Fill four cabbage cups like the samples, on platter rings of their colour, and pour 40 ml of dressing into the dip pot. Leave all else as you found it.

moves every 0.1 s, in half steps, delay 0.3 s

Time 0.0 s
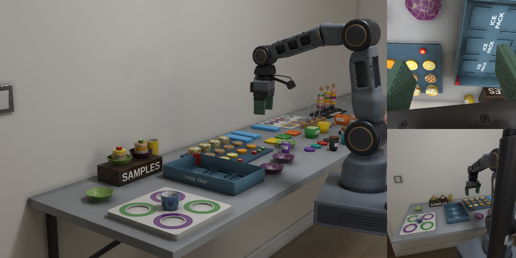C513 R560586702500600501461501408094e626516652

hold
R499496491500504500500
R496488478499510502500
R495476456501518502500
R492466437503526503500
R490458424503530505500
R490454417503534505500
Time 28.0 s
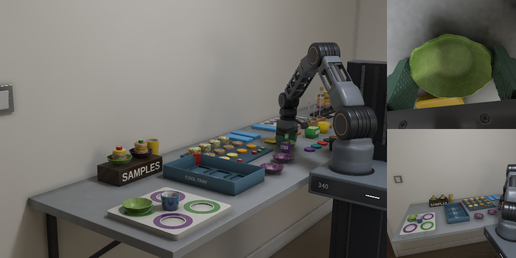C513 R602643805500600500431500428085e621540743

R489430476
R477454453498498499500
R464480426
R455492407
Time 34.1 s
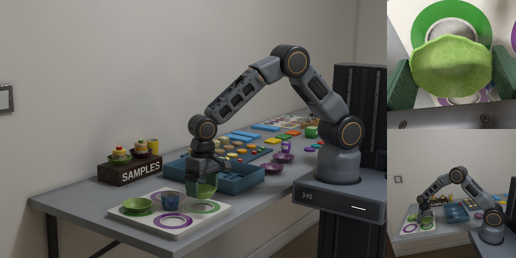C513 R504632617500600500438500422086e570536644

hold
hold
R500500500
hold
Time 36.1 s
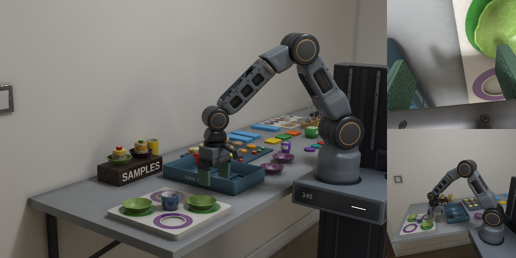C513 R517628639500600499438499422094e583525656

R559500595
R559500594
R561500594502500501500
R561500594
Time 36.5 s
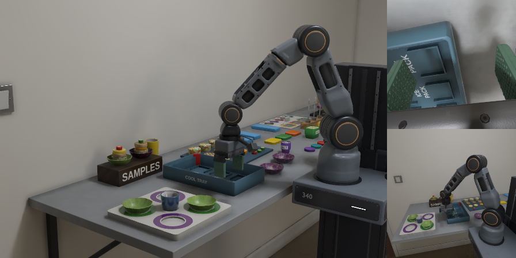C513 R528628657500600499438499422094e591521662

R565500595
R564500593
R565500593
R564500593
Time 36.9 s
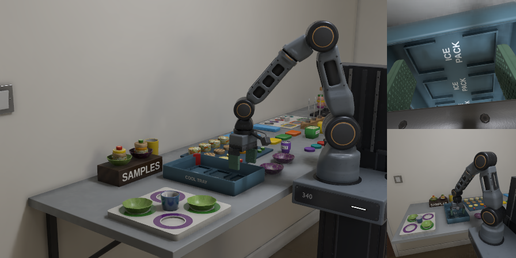C513 R541628677499600499438499421094e600518667

R565500593
R565500593
R566500591
R566500591
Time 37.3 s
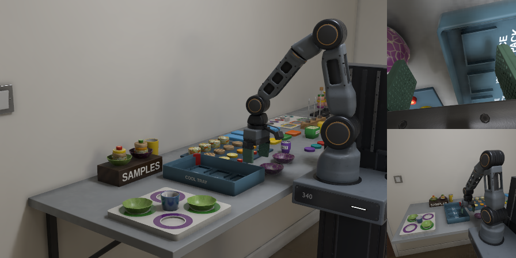C513 R555628697500600499438499421094e607517670

R568500592
R570500593
R570500591
R569502588
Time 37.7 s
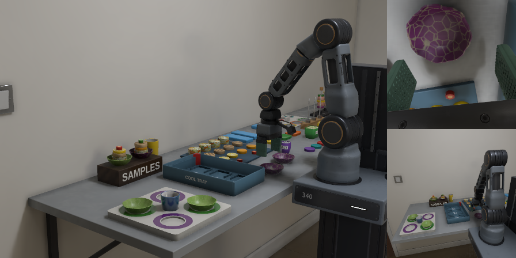C513 R572628718500600499438499421094e610517675

R564504585
R556508576
R540518552
R521526527
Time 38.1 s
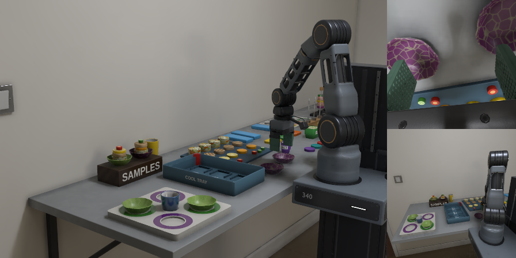C513 R585628734500600499438499421094e611518681

R507520511
R501508504502500501500
R499500502
hold
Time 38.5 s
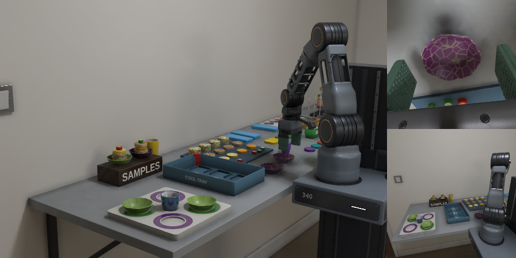C513 R594631745500600499438499421094e611520690

hold
hold
R489510509
R478522518
R478538518
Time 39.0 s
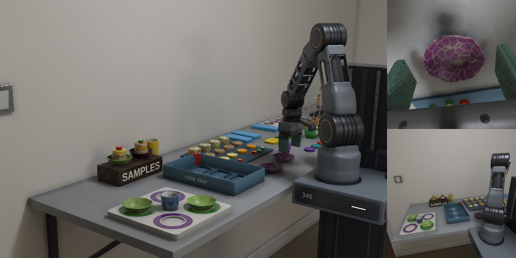C513 R594632746500600500438500421094e611521691

R483544514500500500497
R489542507
R495534503
R500518500500500500496
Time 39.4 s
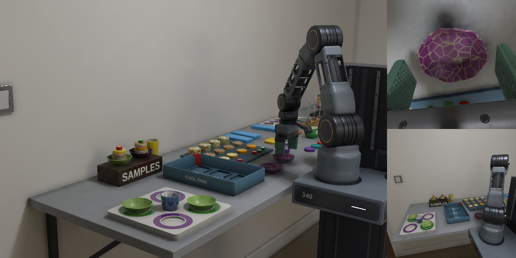C513 R591637749500600500438500421094e608523696

hold
hold
hold
hold
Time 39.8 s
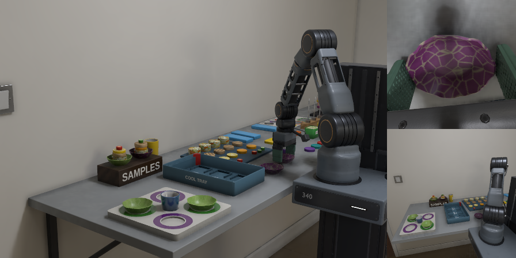C513 R589644750500600500438500421094e606526702

R500500500500500500497
hold
hold
hold
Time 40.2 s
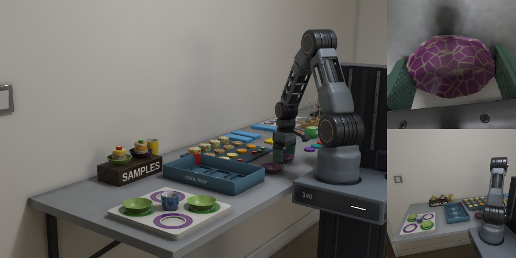C513 R589644750500600500438500421090e606526702

R500482500
R500458500500500500497
R498432499500500500496
R495420494500500500509
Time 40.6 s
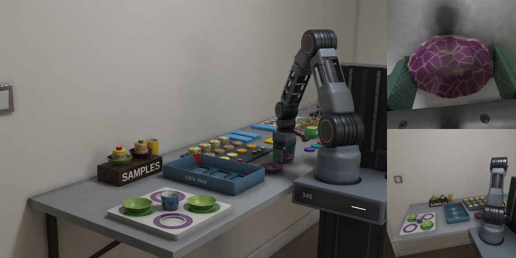C513 R589643750500600500438500421088e606526702

R484432478500500500497
R472456456500500500496
R454478431500498500509
R443492413
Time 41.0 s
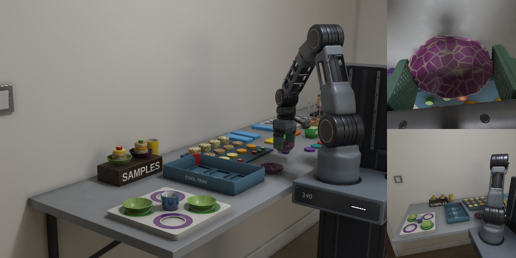C513 R589629749500600500438500421086e609522693

R439500406498500499500
R438502403498502499509
R438502403
R436500403
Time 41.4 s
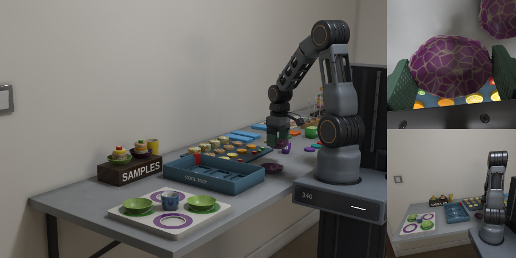C513 R578625733500600501439501421086e610518681

R436500403
R436500403
R436502403
R436502403
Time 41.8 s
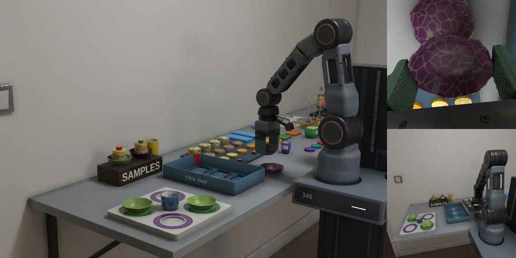C513 R563625711501600501438501422086e610516671

R436500403
R438500403
R437502405
R434502402
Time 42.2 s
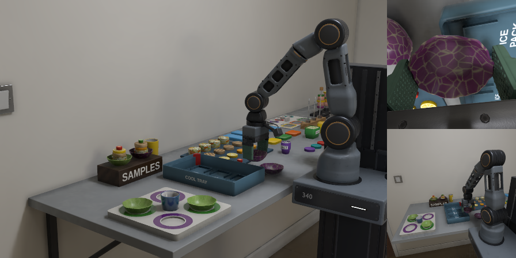C513 R551625693500600501438501422086e608516669

R434502402
R436500403
R435500405
R435502405498500499500
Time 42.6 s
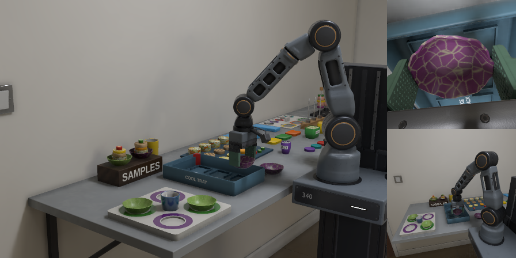C513 R538625672500600501438501421086e601518666

R436504403
R436502403
R434502402
R434502402
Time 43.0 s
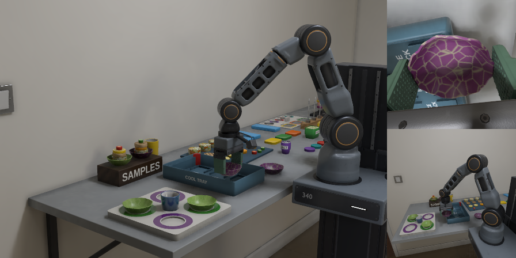C513 R523625650501600501438501421086e588522659

R434502402
R434502402
R434502402
R434504402
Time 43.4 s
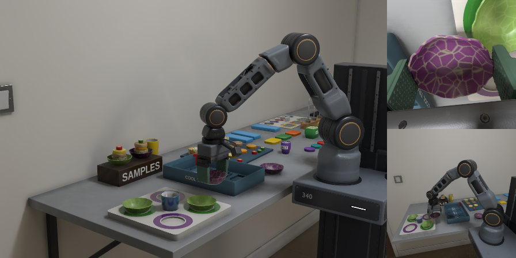C513 R511625632501600501438501422086e579527653

R435504405
R435502405
R438506408
R444512418498498499500
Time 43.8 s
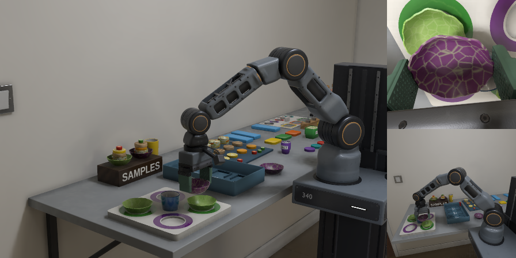C513 R498625611501600501438501422086e569538643

R459534441
R476554468
R489556488499500502500
R497546497
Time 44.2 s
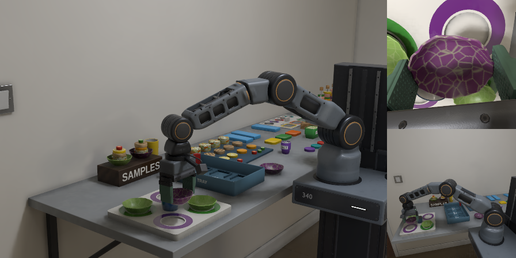C513 R485626593501600500438501421086e559555632

R500528500
hold
hold
hold
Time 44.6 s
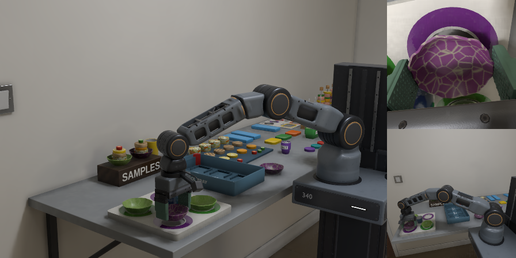C513 R483637590500600500438500421086e555565629

R500510500
R498520499500500500510
R498518499
hold
hold
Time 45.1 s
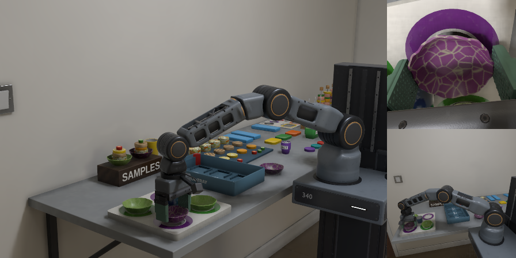C513 R483638590500600500438500421086e555565629

hold
hold
hold
hold
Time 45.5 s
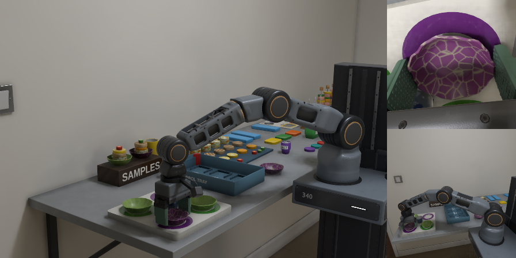C513 R483640590500600500438500421093e554567629

hold
R500482500
R501462502
R506446508
R515444519
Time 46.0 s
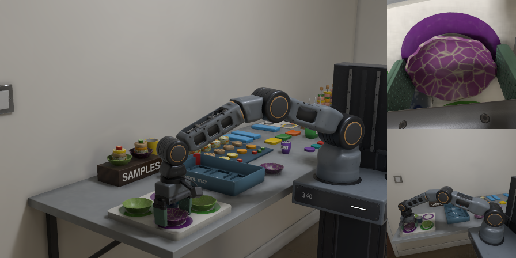C513 R483640590500600500438500421094e554567629

R529458540
R545478564499500498500
R559492581
R563498586499502498500
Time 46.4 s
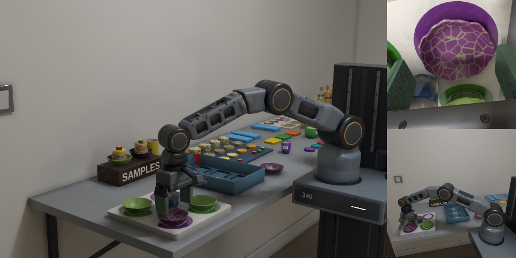C513 R485631592500600500438500421094e557560631

R565500587
R567500588499500498500
R567498590
R567498590499500498500
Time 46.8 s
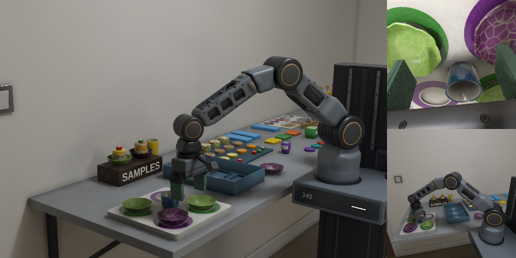C513 R496628608501600499438500421094e565542640

R567500590
R567500590499500496500
R567500590
R565500587
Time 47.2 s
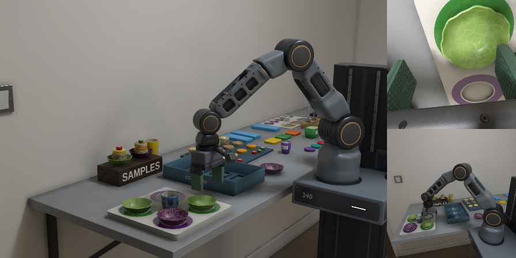C513 R512628629502600497438499421094e578528652

R565500587499500498500
R565500587
R565500589499500498500
R565498589
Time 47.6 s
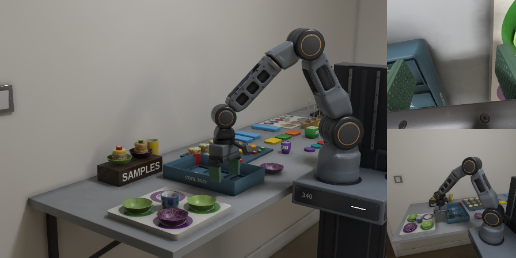C513 R524628645504600496438499421094e586523658

R565498589501500496500
R565500589499500496500
R565500589
R564500591
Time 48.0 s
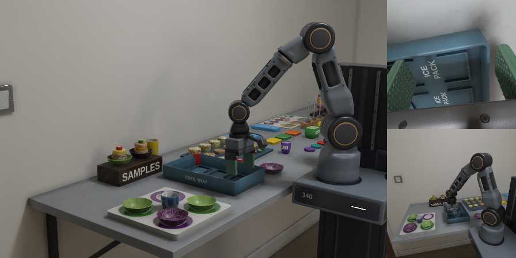C513 R539628664505600495438499421094e596519665

R565500589501500498500
R563500588499500496500
R565500589
R565500589
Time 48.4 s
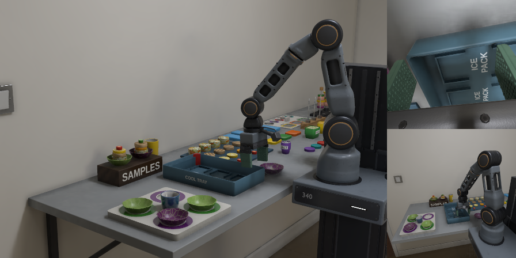C513 R555628685506600494438499421094e606517669

R558504583501500498500
R550508574
R534518552
R518524529501500498500
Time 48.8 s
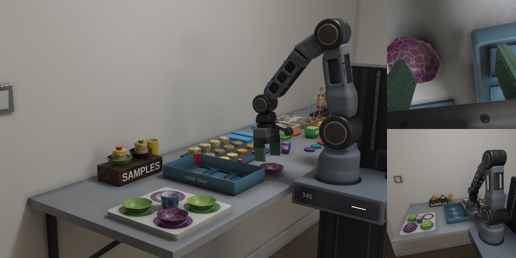C513 R567628701508599493438499421094e609516671

R505518512
hold
hold
R500500500
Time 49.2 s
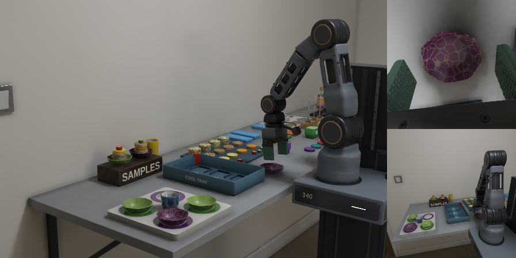C513 R575632712509599492438499422094e608517676

hold
R497506503503500503500
R492512506506500506500
R489520509510500509500
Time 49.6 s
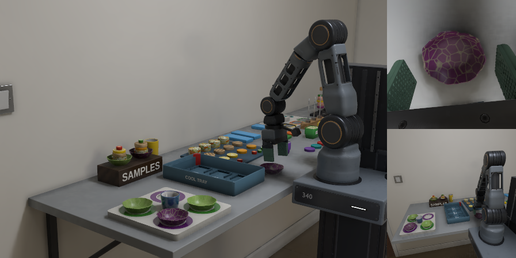C513 R575632712509599492438500422094e607517677

R489526509509500511500
R491532508507500511500
R495534503505500506497
R498532501
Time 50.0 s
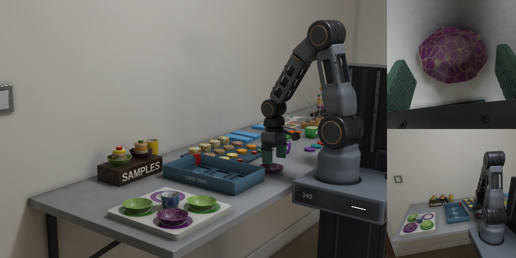C513 R573636714504600497438500422094e606518678

R500526500
R500516500500500500496
hold
R500500500500500500497
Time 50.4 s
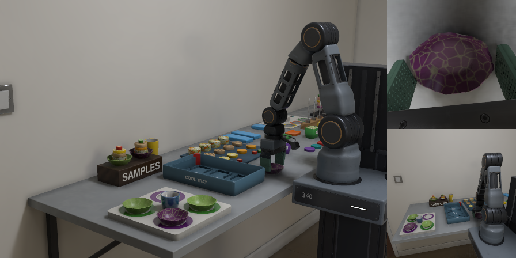C513 R572643714500600500438500421093e602520682

hold
hold
hold
R500482500500500500497
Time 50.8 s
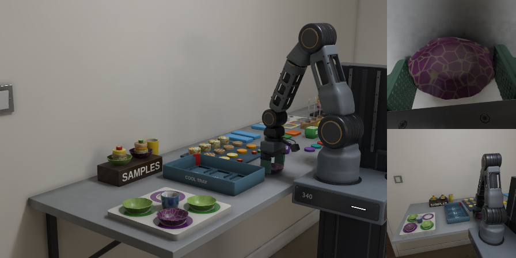C513 R572644714500600500438500421088e600520684

R500462500500500500496
R498438499500500500509
R494424498500500500497
R485432489500500500496
R470448476500500500509
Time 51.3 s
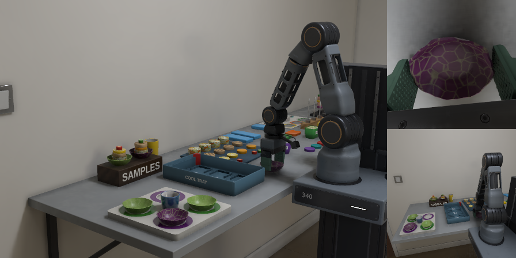C513 R572640714500600500438500421086e603519681

R446474458
R427492444
R419500437
R414500434
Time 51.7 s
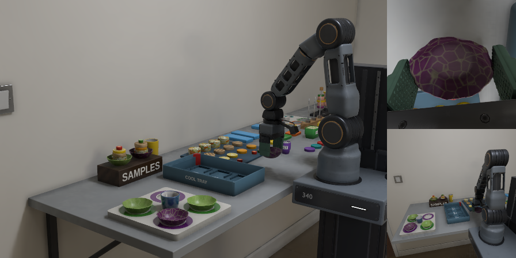C513 R569626712500600501438501422085e612516671

R414500432
R414502432
R414502434
R414502434
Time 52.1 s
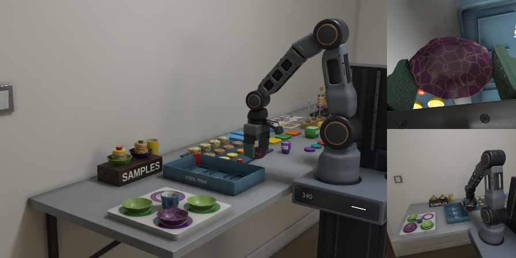C513 R550625698501600501438501422086e604517670

R414502434
R414502434
R412502433
R412502433498498501500
